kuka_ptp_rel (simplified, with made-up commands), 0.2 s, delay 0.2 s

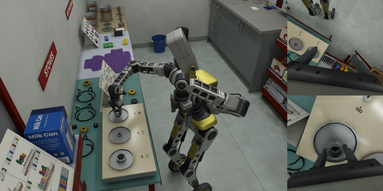R joints 80 57 -86 95 84 -86 13, 464 -298 121, 0 0 -100, -43 90 0, 51. L joints 163 53 -125 94 -48 115 -143, 330 311 490, 0 0 -100, 0 100 0, 110. Torso joints 431. Base. Camera 832 1004 1285, -33 -72 -61, -89 46 -6

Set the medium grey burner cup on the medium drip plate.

R: PTP_REL {A1 -0.64, A2 -0.29, A3 -0.19, A4 -0.29, A5 -0.44, A6 0.70, A7 0.06}
R: GRIP(41.2)
